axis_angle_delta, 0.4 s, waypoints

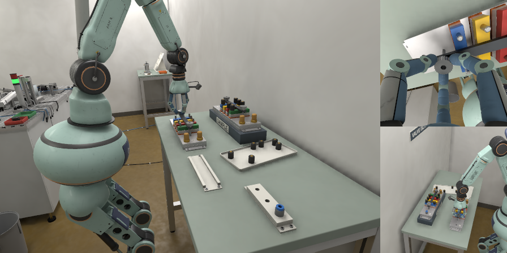R 323 131 83, 0 1 -100, -76 -65 0, 23, tips 0 -20 146, 17 9 147, -17 10 146. Base. Camera 125 -886 390, 22 91 -35, 97 -25 -4

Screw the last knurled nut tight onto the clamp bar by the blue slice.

rotation: 0.00 0.00 1.00 9.1; gripper: 3.1; thumb: 0.0 -0.4 0.0; index: 0.3 0.2 0.0; middle: -0.3 0.2 0.0
base: 0.0 0.0 0.0
